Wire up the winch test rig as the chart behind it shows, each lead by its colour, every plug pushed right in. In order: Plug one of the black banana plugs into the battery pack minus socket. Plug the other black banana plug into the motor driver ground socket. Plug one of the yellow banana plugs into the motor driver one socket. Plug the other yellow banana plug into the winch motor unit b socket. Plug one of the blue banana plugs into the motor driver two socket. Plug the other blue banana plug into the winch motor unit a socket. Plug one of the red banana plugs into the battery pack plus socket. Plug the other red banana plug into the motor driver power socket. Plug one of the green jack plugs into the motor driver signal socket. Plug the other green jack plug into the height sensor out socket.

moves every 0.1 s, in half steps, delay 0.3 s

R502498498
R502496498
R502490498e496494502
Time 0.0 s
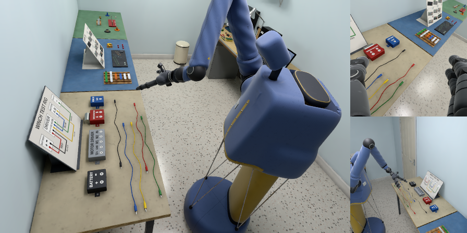C540 R487668526437555556559487580152t500408677i515590678m485590678e568531532

R502480496e496486500
R502472496e494478500
R502466498e494470502
R502458498e494462502
R504452498e496458504
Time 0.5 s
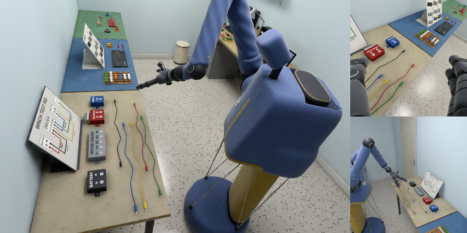C540 R487665526437555556559487580152t500408677i515590678m485590678e568528532

R504446496e502456506
R502446498e502458506
R502450498e500458504
R502454498e496460502
R502454496e494460502
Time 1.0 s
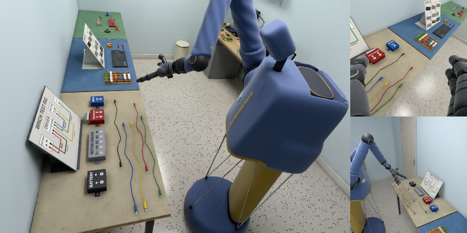C540 R487653526438555555559487580152t500408677i515590678m485590678e569516532

R502454496e494460502
R502454498e496458502
R502456498e494460500
R502454498e494460500
R502454496e494460500
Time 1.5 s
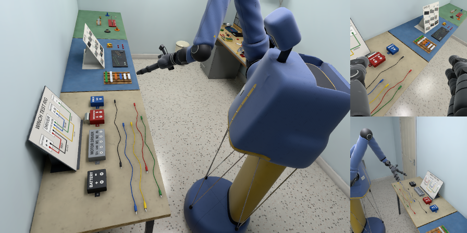C540 R487641526438555555559487580152t500408677i515590678m485590678e569505533

R502452496e496458502
R502452498e496458502
R502454498e496458502
R504456498e494460500
R504454496e494460502
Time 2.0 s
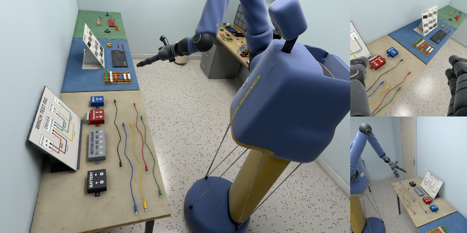C540 R487629526438555556559487580152t500408677i515590678m485590678e569493533

R502452496e496458504
R502454498e496460502
R502454498e496460502
R502456496e494462500
R502456496e494462502
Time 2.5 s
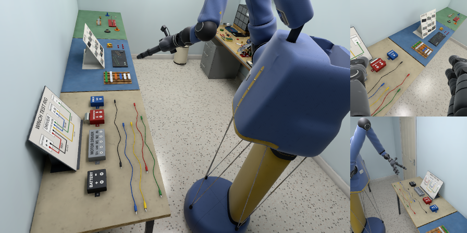C540 R487618527438555555559487580152t500408677i515590678m485590678e569482533

R504456498e494462502
R504456498e494460502
R502454498e494460500
R502452496e496458502
R502454496e494460502
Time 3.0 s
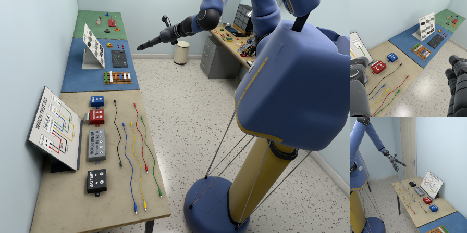C540 R487607527437555555559487580152t500408677i515590678m485590678e569471533

R504454496e494460502
R502454498e494460502
R502456498e494460500
R502464496e488464497
R504472496e488472495
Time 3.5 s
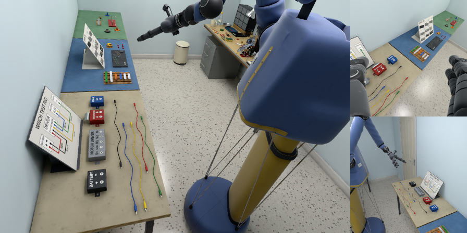C540 R487595527438555556559487580152t500408677i515590678m485590678e569459533

R504480496e490482499
hold
R502494498
hold
hold
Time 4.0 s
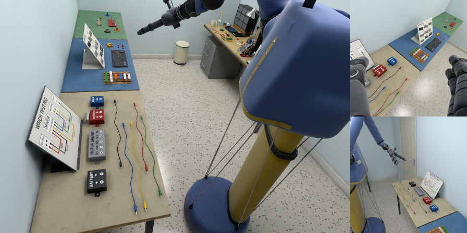C540 R487589526437555556559487580152t500408677i515590678m485590678e567452531

hold
hold
B502504501
B508513503
B516525506
B523537509
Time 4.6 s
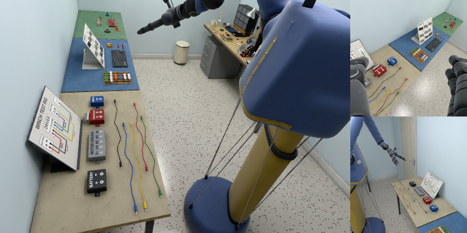C540 R487589527437555555559487580152t500408677i515590678m485590678e567452531

B528546512
B530550513
B530551513
B528547512
B524539510
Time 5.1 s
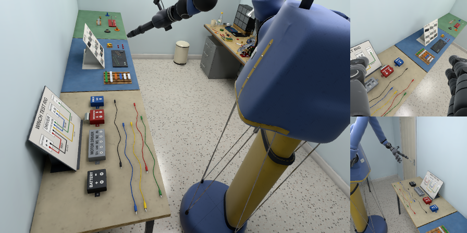C540 R472590505436555553556487582152t500408677i515590678m485590678e550453510

B518529508
B510516505
hold
R506496508
hold
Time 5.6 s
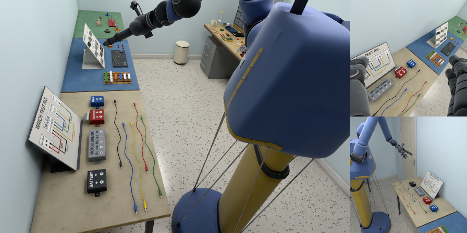C540 R456589480434555551554486583152t500408677i515590678m485590678e537452492

hold
hold
hold
hold
hold
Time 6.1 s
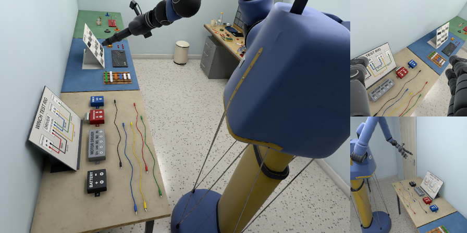C540 R457589482434555551553487583152t500408677i515590678m485590678e536452491

hold
hold
hold
hold
hold
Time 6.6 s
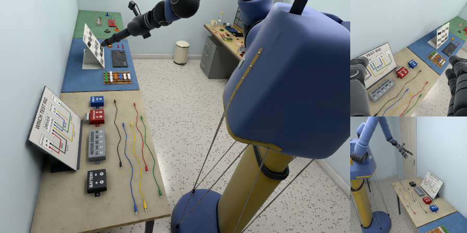C540 R456589481434555551553487583152t500408677i515590678m485590678e536452492

hold
hold
hold
hold
hold
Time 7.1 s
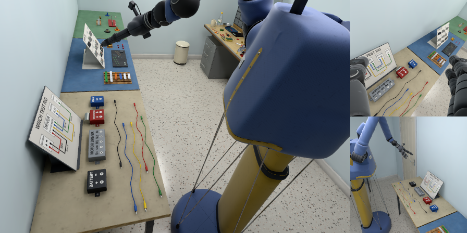C540 R456589481434555551553487583152t500408677i515590678m485590678e536452492

hold
R503522490t500505500i500495500m500495500
R503548482498500498500t500512500i500488500m500488500
R502576472492498495500t500511500i500489500m500489500
R502592468483498491500t500510499i500490499m500490499e434546508
R506606468475498486500t500507499i500490499m500490499e428552533
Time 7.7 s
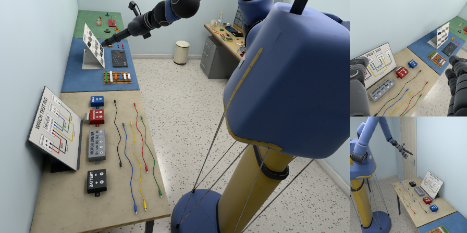C540 R457592480434555551553487584152t500412677i515586679m485586679e532455489

R506610468469500482500t500506500i500489500m500489500e424556559
R506612466467502480500t500506500i500488500m500488500e420564571
R506614466467502480500t500507500i500487500m500487500e419574575
R506614464467504480500t500508500i500488500m500488500e421582575
R504614464467508482500t500508500i500488500m500488500e422588573
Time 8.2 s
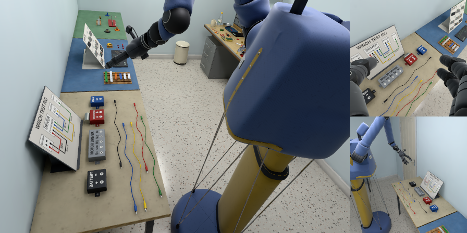C540 R457619472441571539553497585119t500426677i515568678m485568678e514469496

R504614464469512482500t500508500i500488499m500488499e424596569
R504614462471514480500t500509500i500488494m500488494e426604569
R504614462471514480500t500510500i500488488m500488488e432608564
R504616464471516482500t500510500i500487484m500487484e438612558
R504616466473520482500t500510498i500489488m500489488e443616552
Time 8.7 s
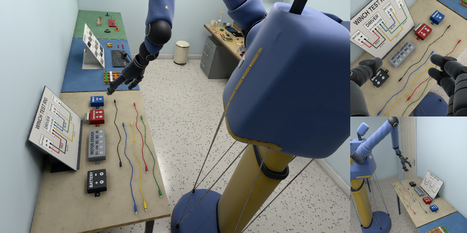C540 R457651463456588521560511579087t500439677i515548677m485548677e494491511

R504618464475522480500t500512490i500490494m500490494e447620545
R502618464477524479500t500512486i500491499m500491499
R502618464481526481500t500512485i500495500m500495500
R504618464483526481500t500510491i500495500m500495500e463624520
R504618464485528481500t500508496e469624514
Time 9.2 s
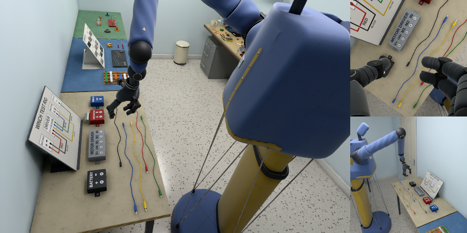C540 R458683453475597505575516564050t500457671i515529660m485529660e480521521

R502618468487530481500t500506499e473630510
R502620470489530481500t500505500e478628505
R502620474491526483500e486626495
R502620476495522484500t500504499i500499499m500499499e490626495
R501608482497514492500t500503500i500499500m500499500
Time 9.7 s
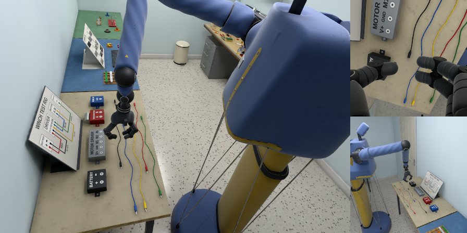C540 R459715444493600496591508540029t500471658i515523660m485523660e472553522

R501592488498508498500t500501499i500498499m500498499e508642534
R504574494t500501500i500500501m500500501e518644555
R502550504e519608545
R500522500e509548515
Rt500500501e504522506
